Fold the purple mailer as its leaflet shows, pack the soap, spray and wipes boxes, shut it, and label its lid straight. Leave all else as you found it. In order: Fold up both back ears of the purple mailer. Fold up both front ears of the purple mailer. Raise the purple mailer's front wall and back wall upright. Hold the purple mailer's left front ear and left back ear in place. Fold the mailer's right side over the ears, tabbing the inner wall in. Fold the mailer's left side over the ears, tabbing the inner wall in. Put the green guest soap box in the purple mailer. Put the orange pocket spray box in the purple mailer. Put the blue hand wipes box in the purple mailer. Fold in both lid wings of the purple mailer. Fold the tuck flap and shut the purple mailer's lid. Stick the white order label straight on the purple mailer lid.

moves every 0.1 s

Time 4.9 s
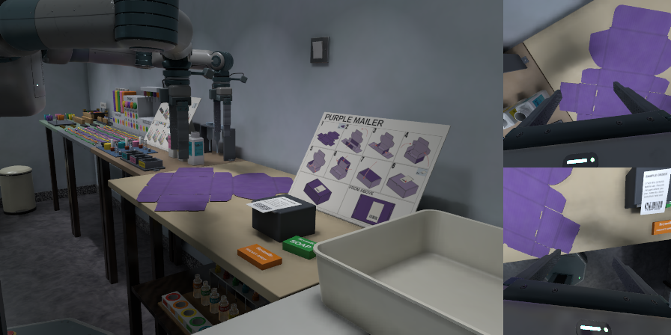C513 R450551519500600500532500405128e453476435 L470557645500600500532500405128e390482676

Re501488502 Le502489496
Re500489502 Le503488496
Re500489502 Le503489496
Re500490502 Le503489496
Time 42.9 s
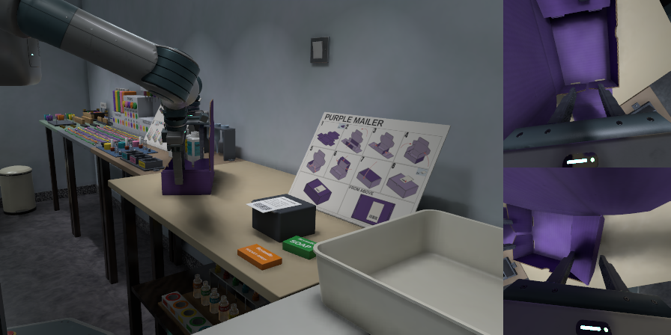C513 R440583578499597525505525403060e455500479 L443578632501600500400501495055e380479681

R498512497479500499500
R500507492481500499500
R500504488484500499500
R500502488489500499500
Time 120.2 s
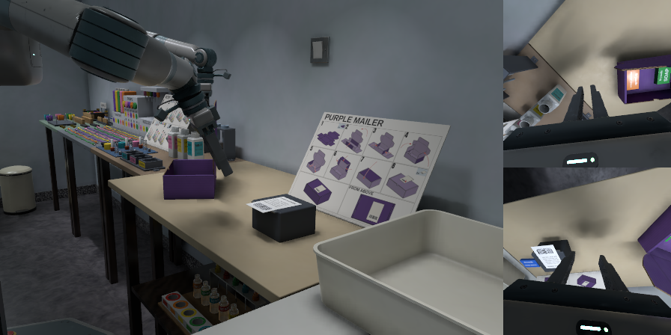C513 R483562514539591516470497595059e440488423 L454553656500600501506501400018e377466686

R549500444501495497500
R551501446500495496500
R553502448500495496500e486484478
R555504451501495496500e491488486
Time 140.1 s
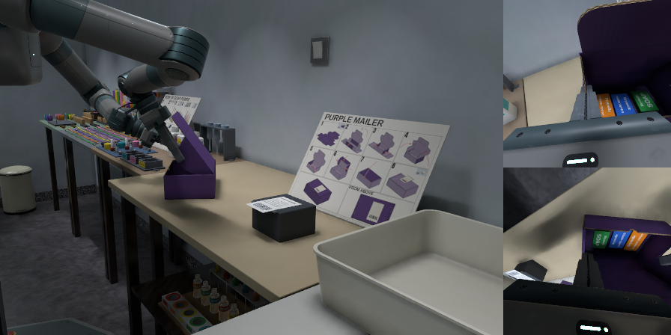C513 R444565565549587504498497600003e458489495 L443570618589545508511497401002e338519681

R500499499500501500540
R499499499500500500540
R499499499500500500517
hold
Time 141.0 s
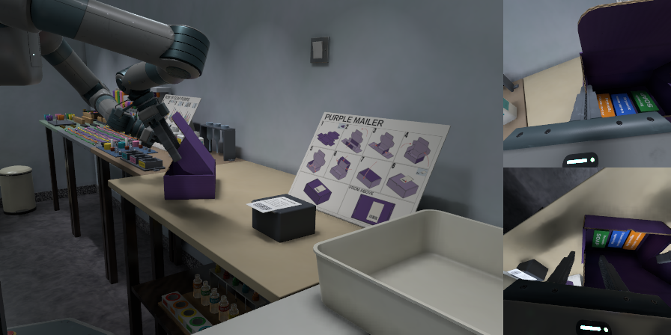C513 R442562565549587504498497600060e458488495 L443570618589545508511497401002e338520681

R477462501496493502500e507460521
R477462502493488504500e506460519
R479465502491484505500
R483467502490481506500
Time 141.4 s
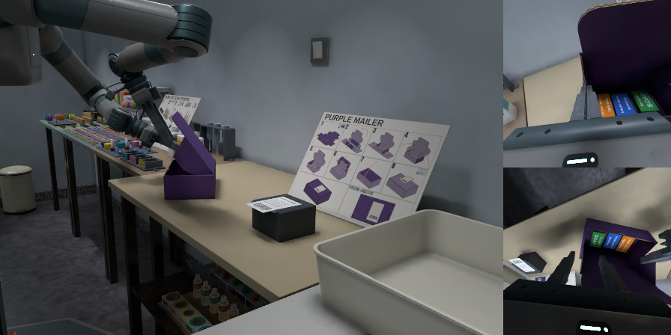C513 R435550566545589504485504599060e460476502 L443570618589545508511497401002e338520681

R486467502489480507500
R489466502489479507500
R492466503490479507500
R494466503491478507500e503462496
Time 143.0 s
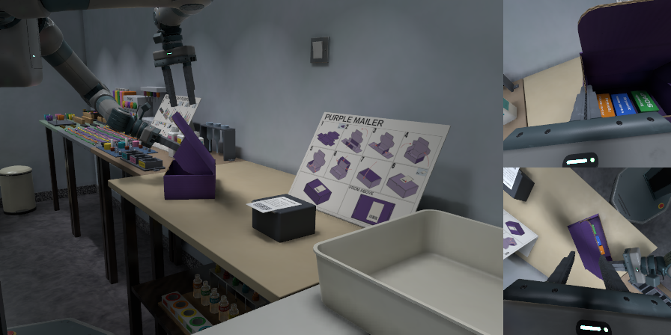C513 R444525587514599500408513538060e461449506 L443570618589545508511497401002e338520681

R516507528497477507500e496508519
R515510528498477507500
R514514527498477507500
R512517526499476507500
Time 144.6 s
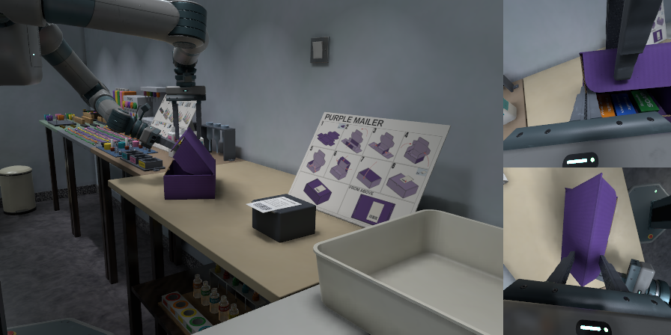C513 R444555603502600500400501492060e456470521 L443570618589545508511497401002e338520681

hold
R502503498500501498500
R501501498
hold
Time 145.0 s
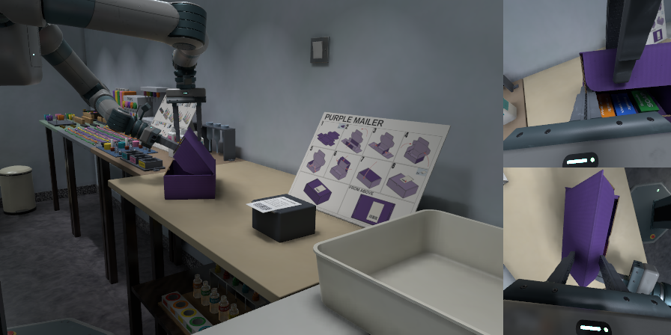C513 R444556603503600500400502493060e456471521 L443570618589545508511497401002e338520681

hold
L499500499500500501514
hold
hold
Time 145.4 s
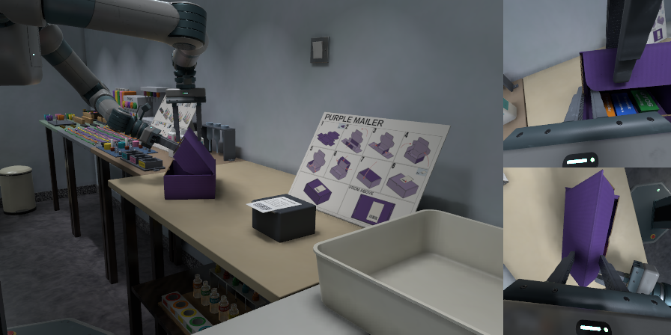C513 R444556603503600500400503493060e456471521 L443570618589545508511497401016e338520681

hold
L497498499
L492498498
L482497498
L469496497
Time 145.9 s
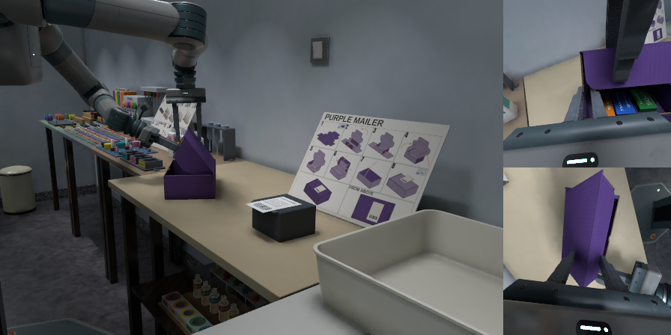C513 R444556603503600500400503493060e456471521 L442570618589546508511497401016e337519681

L463494505e475491511
L465490520e470479519
R500501498 L473486534e469467525
R499503498500500498500 L482482542e470461526
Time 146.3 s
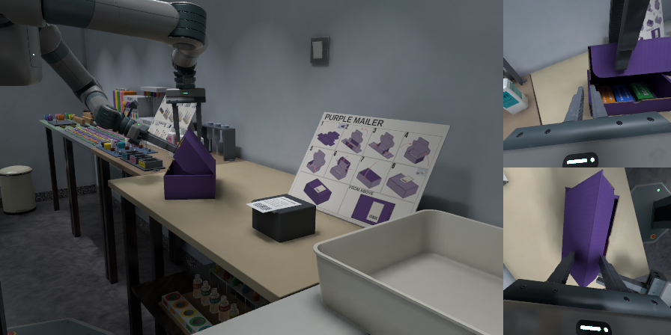C513 R444556603503600500400503493060e456471521 L432568621589546508511497401016e328515686

R496508498500500496500 L489481539e475463522
R493513498500500493500 L494483530e483470516
R490517497501501491500 L497487518
R489521497501501491500 L499492509
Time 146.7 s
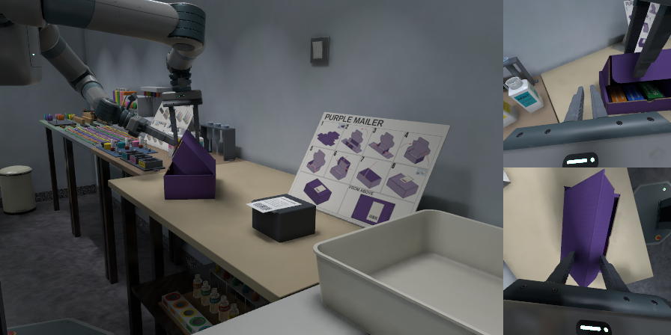C513 R442559603509600500401509493061e455472522 L428563634589546508511497401016e321504692

R489523497501501492500
R491524497500500494500
R492522498500500496500
R493520498
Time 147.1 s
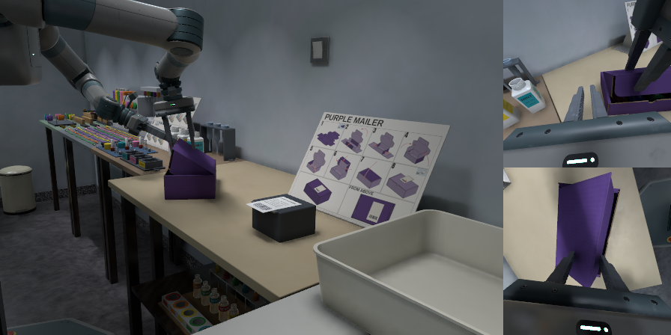C513 R440565603516599501402516493061e454475525 L428562635589546508511497401016e320503693

R491518498500501501500
R486516497500501504500 L500499499
R485514497499500508500
R486514497499500511500
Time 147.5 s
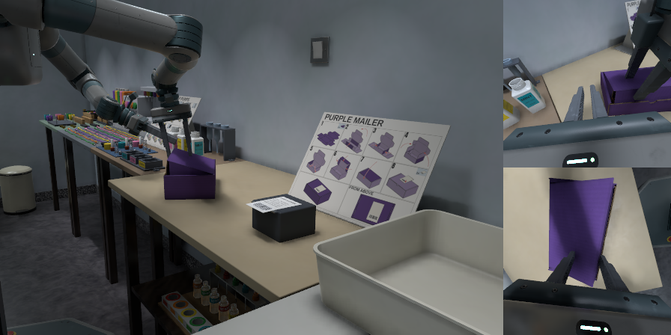C513 R436571603515599501401515493060e453479525 L428562635589546508511497401016e320503693

R491514497499500512500
R494514498500501512500
R497512498500501510500
R498510498
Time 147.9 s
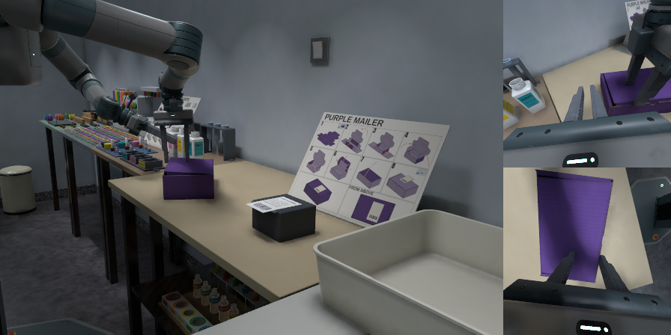C513 R434575602504600500400504493060e452483523 L428562635589546508511497401016e320503693

R499507498
R499505498
R499500498
R499495498
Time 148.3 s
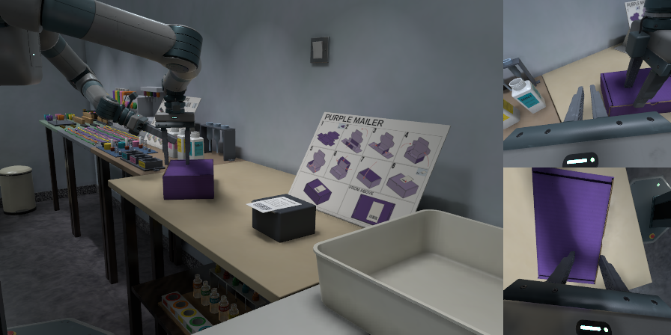C513 R434577602500600500400500493060e452484523 L428562635589546508511497401016e320503693

R499488498
R500479499
R500477499
hold
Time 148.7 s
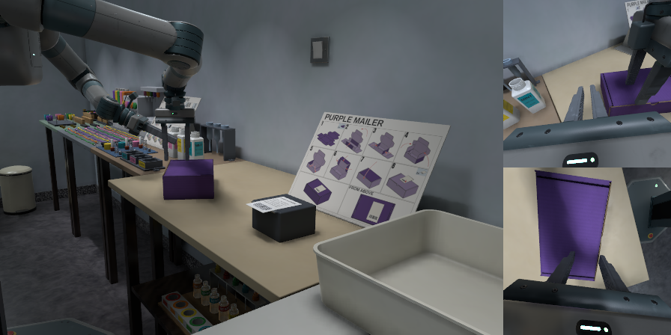C513 R434573602500600500400500493060e453482522 L428562635589546508511497401016e320503693

hold
hold
hold
hold
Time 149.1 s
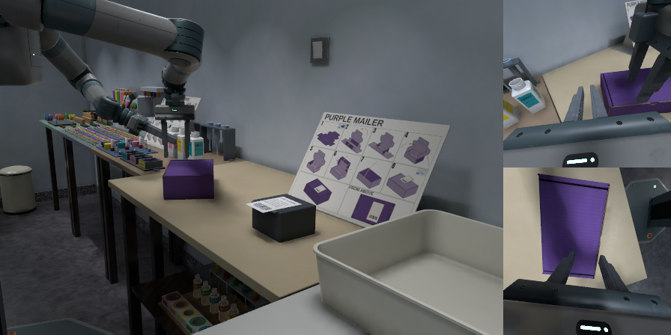C513 R434570602500600500400500493060e453481522 L428562635589546508511497401016e320503693

R502498493500500500494
R505497485
R512496471500499499500
R518495457501499498500e515491462
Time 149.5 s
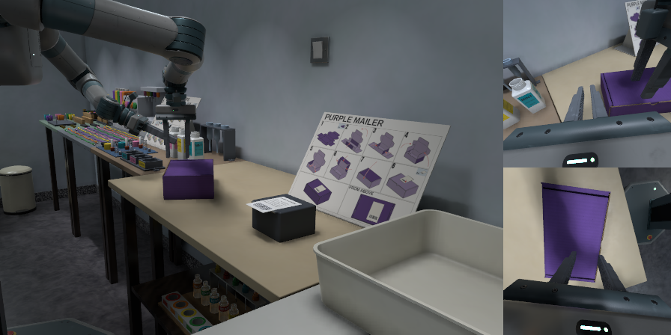C513 R436570597500600500400500493054e455480519 L428562635589546508511497401016e320503693

R523495446503497495500e518487448
R526495440505495492500
R528496437506493489500
R528496437507492488500
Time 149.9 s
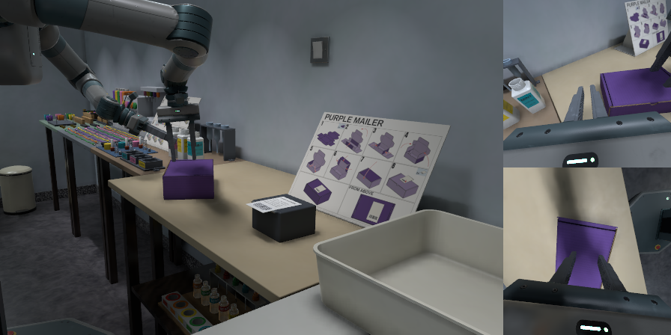C513 R444568579509599505401510488054e461476501 L428562635589546508511497401016e320503693

R528496436506492487500
R528495436506492487500
R528494436506492487500
R528492436506492486500e495490423
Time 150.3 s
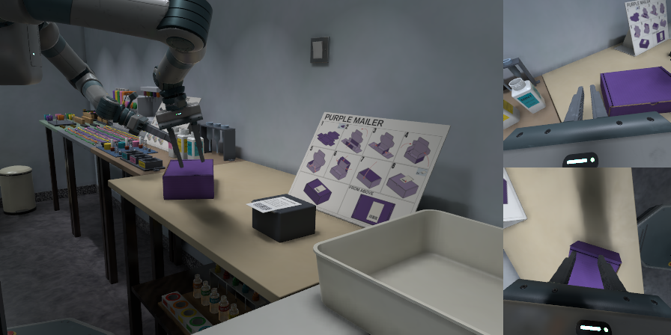C513 R454567559522597514405525480054e462473477 L428562635589546508511497401016e320503693

R528492436506492486500e490490422
R528492436505492486500e485491421
R528492436505492486500e478495420
R528493436505492485500e473494420
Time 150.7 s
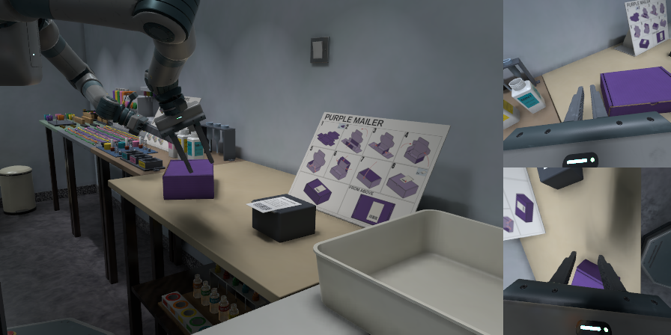C513 R463565540535591522412540474054e458471451 L428562635589546508511497401016e320503693

R529493436505493485500
R529495437505493485500
R530496437504493485500
R530497439504493485500e450507428
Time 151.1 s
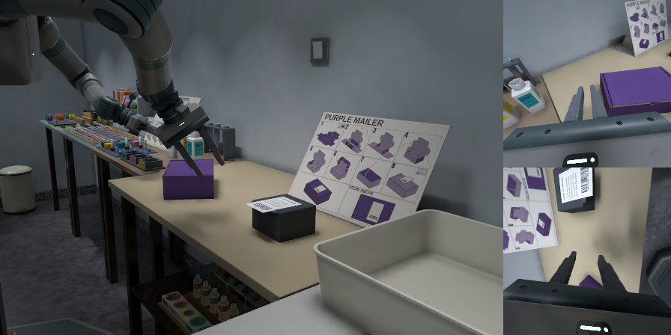C513 R473563520547583530422555470054e447470426 L428562635589546508511497401016e320503693

R525498449503495487500e456508443
R519499461502496490500e461513456
R515499471502497492500e463521465
R513500475501498493500e462527468
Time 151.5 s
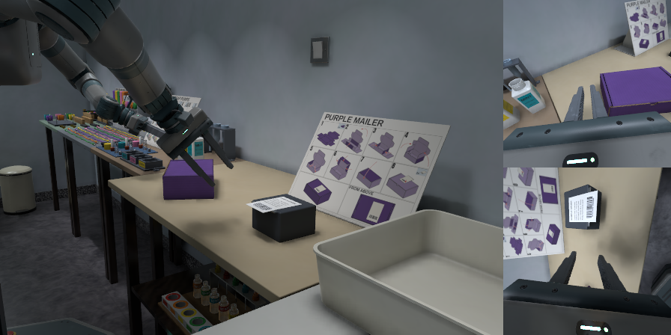C513 R479563508554576535430564468054e434473410 L428562635589546508511497401016e320503693

R513500475501498493500e460530470
R513499475501498493500e460529473
R513500475502498494500e461527477
R513500476502498494500e463525480
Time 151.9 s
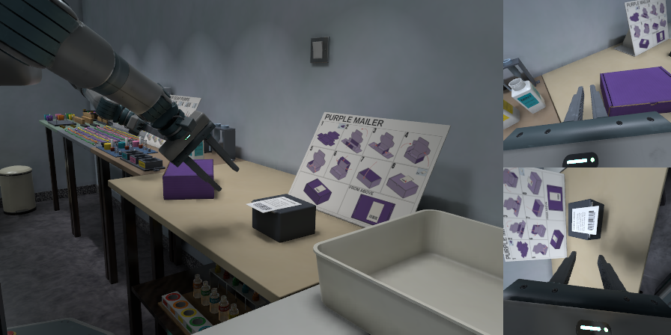C513 R484563500558572537435569468054e421482401 L428562635589546508511497401016e320503693

R513500477501498494500e466522483
R513500477501498493500e468521486
R515501476501498493500e469518486
R518502472502498492500e469518488
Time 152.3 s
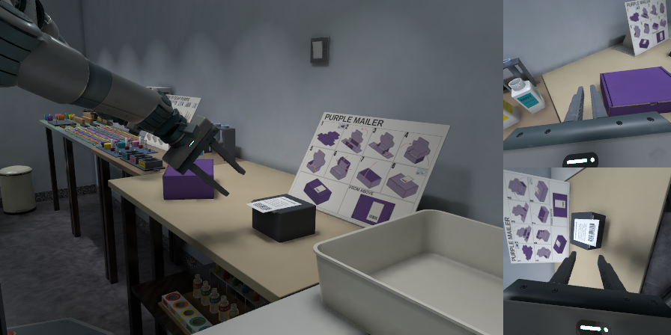C513 R488564493562568540441574467054e411489395 L428562635589546508511497401016e320503693

R521504468502498491500e470516489
R521505470501498492500e475515492
R519506476e483514497
R514504485e490512500
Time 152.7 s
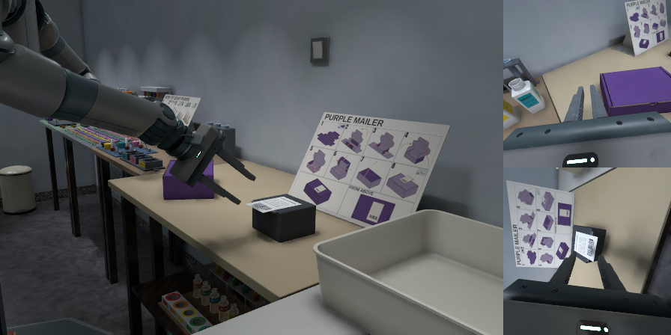C513 R494566485566563542447578467054e402493393 L428562634589546508511497401016e320503693

Re495508501
hold
hold
hold
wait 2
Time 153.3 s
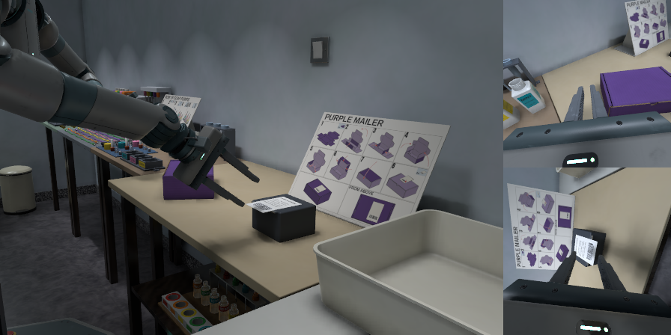C513 R496566483566562542448578467054e401495393 L428562635589546508511497401016e320503693

hold
R498500501
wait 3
R499499501
R502503503
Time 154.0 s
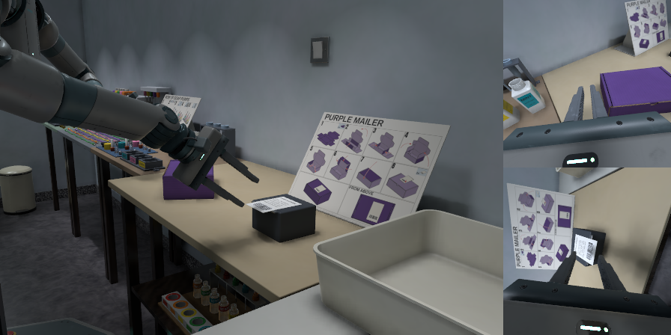C513 R496567483566562542448578467054e401495393 L428562635589546508511497401016e320503693

R505507507
R510513510e503525513
R515516512e503532517
R516515511e502531517
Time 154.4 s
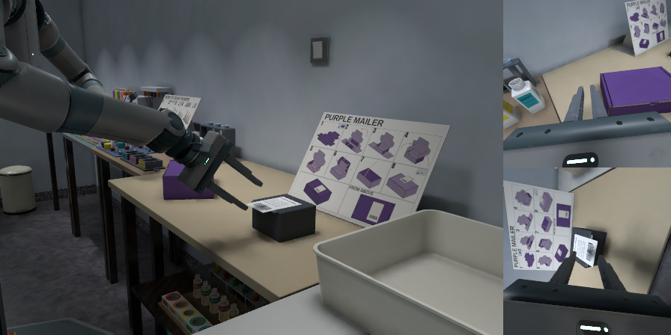C513 R499570486566562542448578467054e402501396 L428562635589546508511497401016e320503693

R514512509e503525516
R508507506
hold
hold
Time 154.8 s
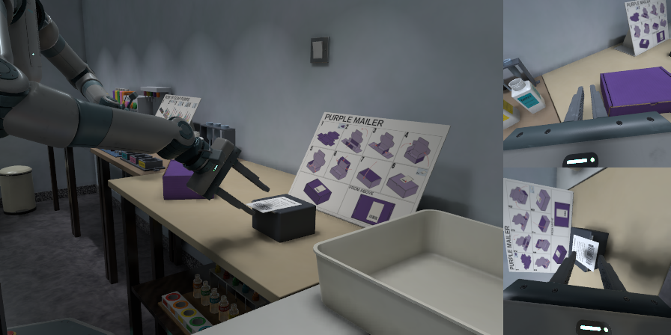C513 R503574488566562542448578467054e402507400 L428562635589546508511497401016e320503693

hold
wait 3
R500499499
hold
hold
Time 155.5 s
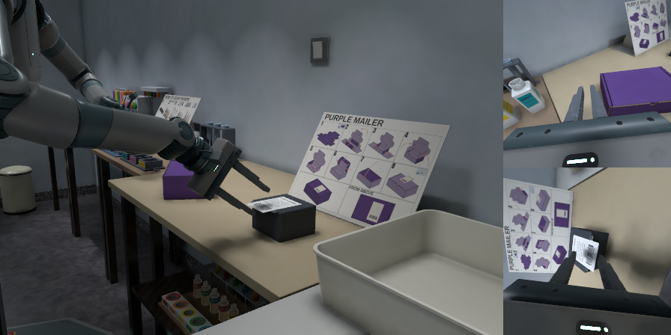C513 R503574488566562542448578467054e403508400 L428562635589546508511497401016e320503693

hold
hold
R499499500500500500460
R499499500500500500460
R499499500500500500460
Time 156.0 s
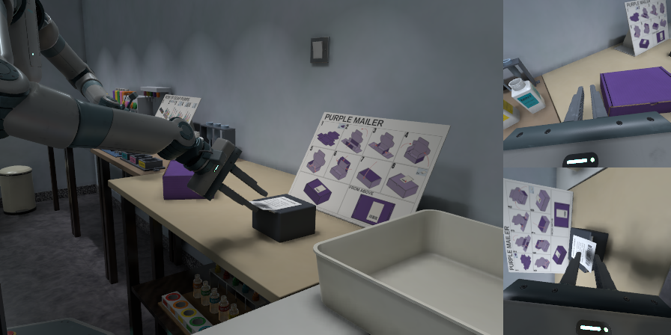C513 R503574488566562542448578467016e403507400 L428562635589546508511497401016e320503693

R499499500500500500484
hold
R498501500500500500500
hold
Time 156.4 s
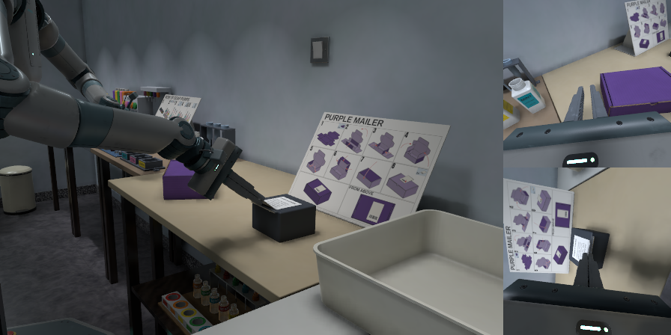C513 R503573488567562542448579467000e403507400 L428562635589546508511497401016e320503693

hold
R498497500
R498491500
R500478501
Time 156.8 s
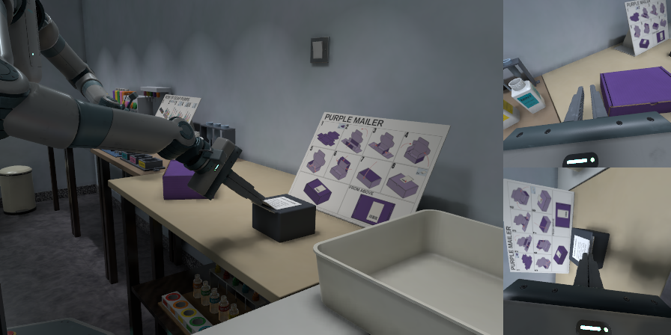C513 R503573488567562542448579467000e403507400 L428562635589546508511497401016e320503693

R502464502
R504452503
R506444504
R505446505
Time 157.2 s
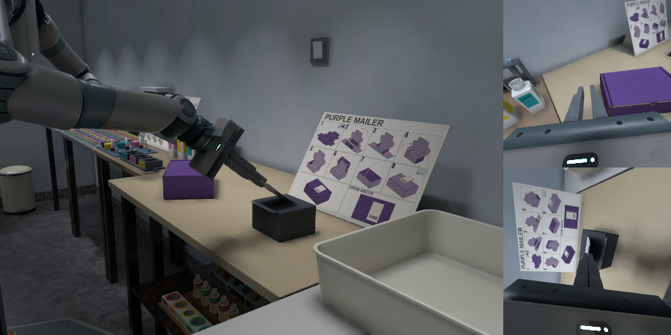C513 R504560489566562542448579467000e405501398 L428562635589546508511497401016e320503693

R503455503
R500470502
R499483500
hold
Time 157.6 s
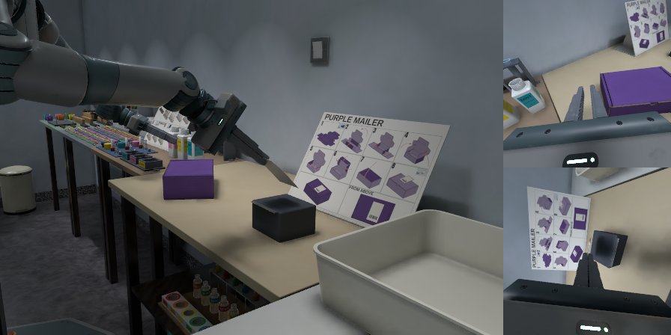C513 R505549490566562542448578467000e407495396 L428562635589546508511497401016e320503693

hold
hold
hold
R499497500 L499497500
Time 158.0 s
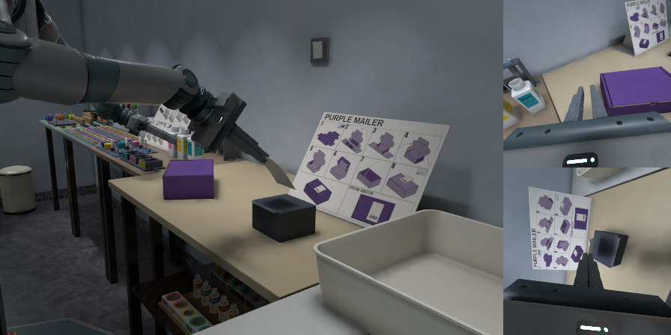C513 R505548490566562542448578467000e407495396 L428562635589546508511497401016e320503693

R499490500e501491500 L499490500e501492500
R499481500e501482500 L499481500e501483500
R499472500e501473500 L499472500e501475500
R498468500e501470500 L499468500e501472500
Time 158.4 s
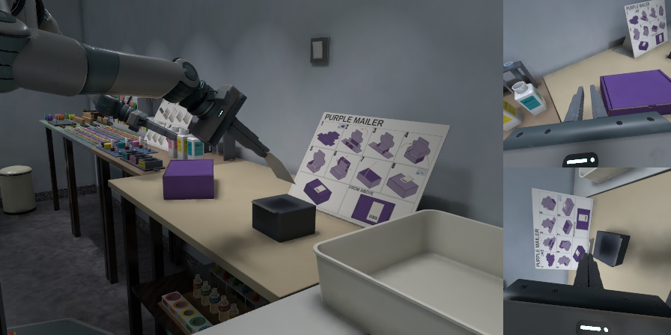C513 R506544489566562542448579467000e407490396 L428557635589546508511497401016e320499693

R498468500e501471500 L499469500e501472500
R499474500e500475501 L499475500e501475499
Re500484502 L499484500e501482499
Le501490499
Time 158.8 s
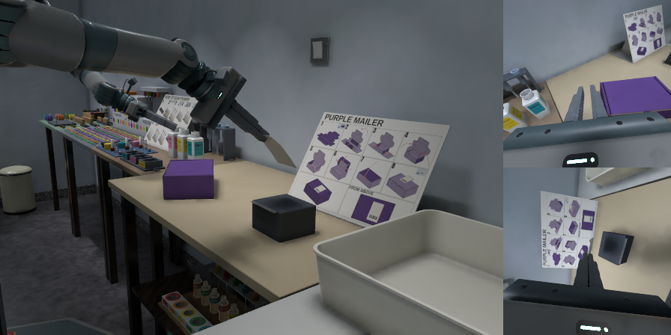C513 R505536489566562542448579467000e408482396 L428549635589546508511497401016e320490693

R499497500
hold
hold
hold
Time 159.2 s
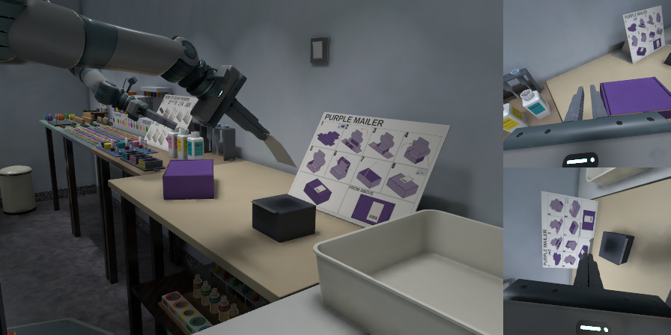C513 R505535489566562542448578467000e407481396 L428548635589546508511497401016e320490693

L499499500
R498499501 L499499500500500500512
R496499506500501501500 L500501501502501501500
R492500513499502503500 L502503502503502503500
